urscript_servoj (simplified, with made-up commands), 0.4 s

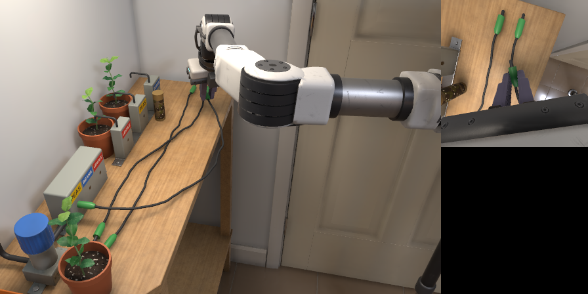R joints -19 94 96 91 91 63 -12, 776 -314 49, 18 -30 -94, -88 -48 -1, 13. Torso joints 633. Camera 563 657 626, 14 -78 -60, -98 -18 0
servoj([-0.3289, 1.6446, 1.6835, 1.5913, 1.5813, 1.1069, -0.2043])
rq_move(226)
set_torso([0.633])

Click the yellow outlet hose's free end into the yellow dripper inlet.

servoj([-0.3952, 1.6975, 1.7128, 1.6487, 1.7235, 1.1301, -0.7419])
rq_move(255)
